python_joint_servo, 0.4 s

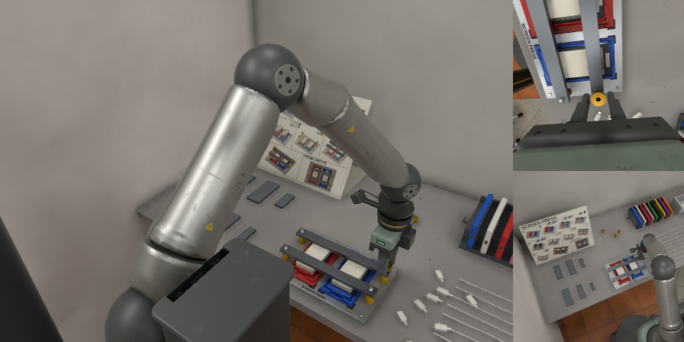R joints 89 41 -24 103 24 41 -125, -112 -496 66, 0 0 -100, -2 -100 0, 33. Torso joints 527. Camera -318 177 757, 54 -64 -55, -79 -62 -5
arm.servo_j([1.557, 0.718, -0.411, 1.802, 0.413, 0.708, -2.176])
arm.gripper.move(0.033)
torso.move(0.527)

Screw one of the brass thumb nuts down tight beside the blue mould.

arm.servo_j([1.789, 0.678, -0.103, 1.806, 0.101, 0.661, -2.851])
